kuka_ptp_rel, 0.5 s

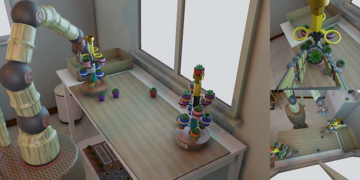R joints -23 -11 37 99 27 17 -37, 600 284 291, 52 37 -77, 59 -81 2, 47. Torso joints 176. Base. Camera -464 -925 992, 68 54 -50, 61 -79 -2

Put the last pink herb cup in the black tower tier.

PTP_REL {A1 -0.18, A2 2.66, A3 1.47, A4 -3.62, A5 3.46, A6 -0.79, A7 -2.80}
GRIP(44.4)
